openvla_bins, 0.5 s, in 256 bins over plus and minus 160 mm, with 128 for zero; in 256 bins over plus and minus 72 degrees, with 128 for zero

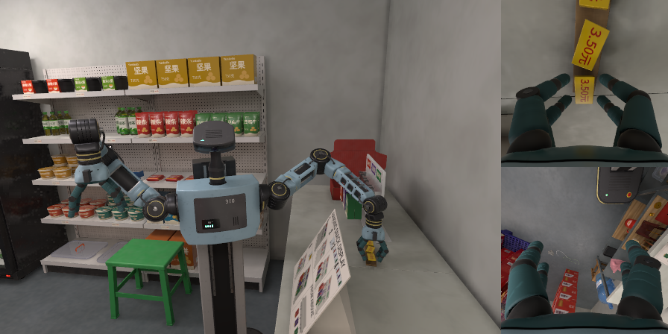R -437 117 851, 4 97 25, 98 -9 19, 112, tips 19 -66 131, 19 66 131, -19 66 131, -19 -66 131. L 491 360 1201, 4 97 25, 97 2 -23, 40, tips 19 28 131, 19 -28 131, -19 -28 131, -19 28 131. Base. Camera 701, -4 -97 -25

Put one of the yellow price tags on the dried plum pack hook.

128 128 128 128 128 128 255 128 128 128 128 128 128 128 128 128 128 128 128 128 128 128 128 128 128 66 128 122 128 128 132 128 128 134 128 128 122 128 128 128 128
